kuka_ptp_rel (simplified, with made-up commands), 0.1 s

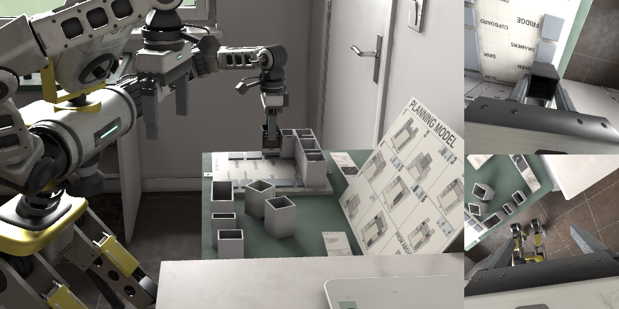R joints 163 34 -131 81 -38 109 -146, 368 -238 329, 0 0 -100, 0 -100 0, 110. L joints 117 74 -102 105 -79 101 -128, 394 373 85, 0 0 -100, -35 94 0, 48. Torso joints 218. Base. Camera 738 -1050 648, -28 87 -40, 95 30 0

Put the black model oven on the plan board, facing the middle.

L: PTP_REL {A1 -0.21, A2 -0.04, A3 -0.07, A4 -0.12, A5 -0.15, A6 -0.25, A7 -0.12}
L: GRIP(42.1)
